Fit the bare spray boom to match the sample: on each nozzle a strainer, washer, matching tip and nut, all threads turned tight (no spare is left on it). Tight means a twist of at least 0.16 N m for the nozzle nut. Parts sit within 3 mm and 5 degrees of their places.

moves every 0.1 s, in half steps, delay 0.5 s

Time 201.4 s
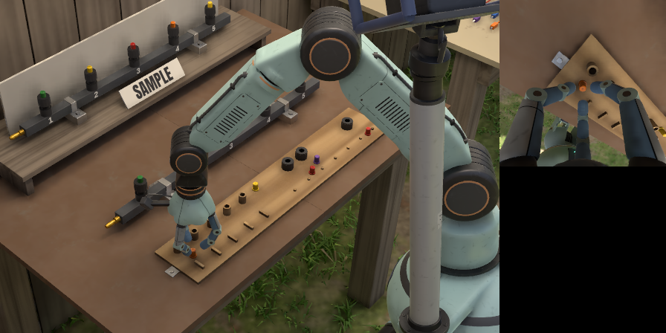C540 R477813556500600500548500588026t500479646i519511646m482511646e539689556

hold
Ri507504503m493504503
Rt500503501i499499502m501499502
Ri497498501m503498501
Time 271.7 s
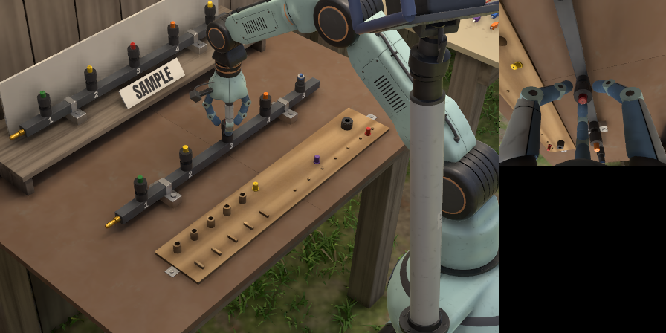C540 R493800643500600500471500596036t500474646i523513646m477513647e550695592

R500500500501394502500
R500500500500396500500
R500500500502394499500
R500500500502396499500
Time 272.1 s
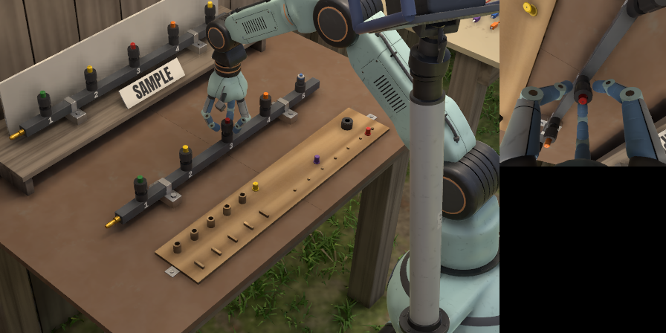C540 R493800643500600500412500547036t500474646i523513646m477513647e550695592

R500500500500394500500
R500500500500394500500
R500500500501394502500
R500500500501394502500
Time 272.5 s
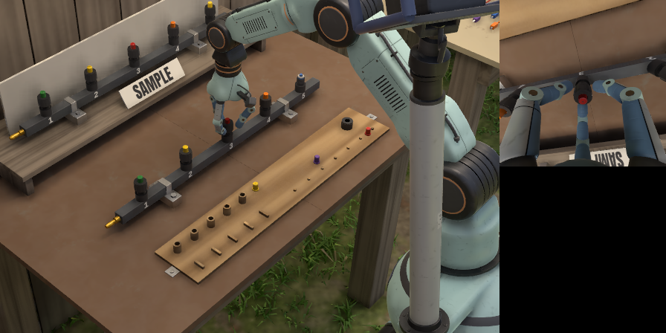C540 R493800643500600500402500480036t500474646i523513646m477513647e550695592

R500500500500394500500
R500500500500394500500
R500500500500396500500
R500500500500404500500
